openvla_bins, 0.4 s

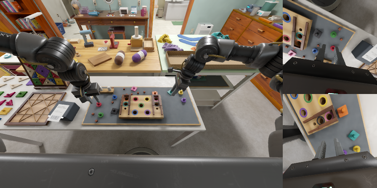R 203 -12 603, -23 63 74, 17 -72 67, 27. L -264 39 534, 0 60 80, -99 14 -10, 28. Base. Head 1 53. Camera 623, 0 -60 -80

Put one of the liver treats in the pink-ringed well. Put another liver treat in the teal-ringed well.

66 105 160 138 116 88 63 102 147 147 128 76 58 64 128 128 128 128 128
